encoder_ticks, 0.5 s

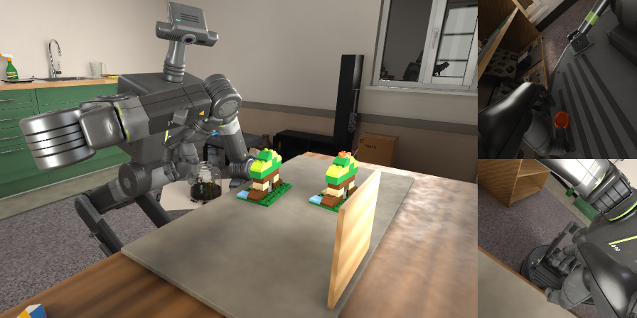R joints 111 49 -80 114 133 -115 -107, 360 -219 845, 0 0 -100, -100 -7 0, 41, tips 15 19 124, 24 74 125, 6 75 125, -10 40 66, -21 39 60. L joints 25 22 -83 72 27 -15 -17, 207 6 260, 0 0 -100, -17 99 0, 25, tips 16 -19 107, 16 -74 108, 6 -44 74, -10 -40 66, -22 -39 60. Torso joints 108. Base. Camera 880 -691 1117, -57 76 -31, 80 60 1
3306,2607,1136,3345,3562,737,830,41,15,19,124,24,74,125,6,75,125,-10,40,66,-21,39,60,2335,2300,1101,2865,2355,1879,1854,25,16,-19,107,16,-74,108,6,-44,74,-10,-40,66,-22,-39,60,108,0,0,2048

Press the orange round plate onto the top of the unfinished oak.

3306,2607,1136,3345,3562,737,830,41,15,18,124,24,74,125,6,75,125,-10,40,65,-21,39,59,2334,2310,1100,2873,2355,1881,1854,27,16,-18,107,16,-76,107,6,-44,75,-10,-40,66,-21,-39,60,108,0,0,2048
